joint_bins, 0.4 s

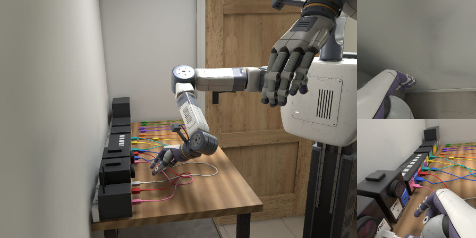R joints 94 40 -122 106 -130 107 24, 558 -348 74, 65 -34 -68, -46 -89 1, 21, tips 15 22 124, 15 72 125, 6 44 74, -10 41 66, -21 39 60. L joints 111 35 -72 85 76 -98 47, 602 171 432, 0 0 -100, -100 0 0, 96, tips 15 12 123, 21 -106 124, 4 -106 125, -13 -107 122, -28 -104 102. Torso joints 695. Base. Camera 1104 463 551, -61 -74 -29, -77 64 -2

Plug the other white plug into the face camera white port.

149 189 101 191 93 107 89 55 128 128 128 128 128 128 128 128 128 128 128 128 128 128 128 128 128 128 127 128 129 127 255 128 128 128 128 128 128 128 128 128 128 128 128 128 128 128 128 128 128 128
